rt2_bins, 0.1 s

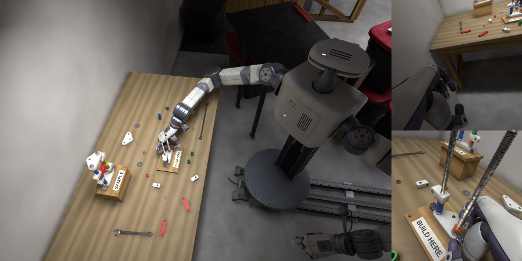R 608 -331 36, 15 34 -93, 96 -27 5, 29, tips 16 16 107, 16 78 108, 6 43 74, -10 40 64, -21 39 58. L 430 338 139, -11 -33 -94, -92 39 -3, 16, tips 18 -26 107, 17 -68 108, 6 -44 74, -10 -40 66, -21 -39 59. Base. Camera 833 285 1157, -30 -47 -83, -81 59 -4

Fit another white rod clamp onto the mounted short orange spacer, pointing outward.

0 128 127 130 128 128 128 177 128 128 128 128 128 128 128 128 128 128 128 128 128 128 128 128 128 128 128 128 128 215 128 128 128 128 128 128 128 128 128 128 128 128 128 128 128 128 128 128
